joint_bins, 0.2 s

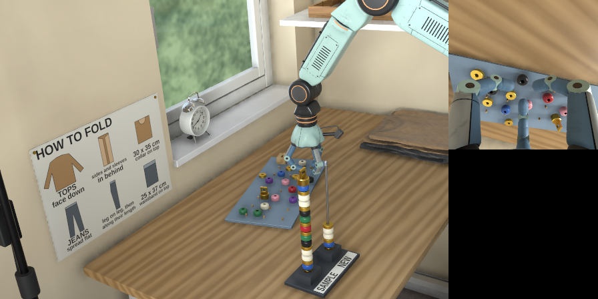R joints -2 45 94 0 33 -85, 517 16 47, 0 0 -100, 5 100 0, 34, tips 0 -25 132, 21 13 132, -22 13 132. Torso joints 283. Base. Camera -259 1373 817, 57 -72 -40, -80 -59 -10

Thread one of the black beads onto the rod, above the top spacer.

128 136 125 128 123 128 62 128 128 128 128 128 128 128 128 128 128 128 128 128
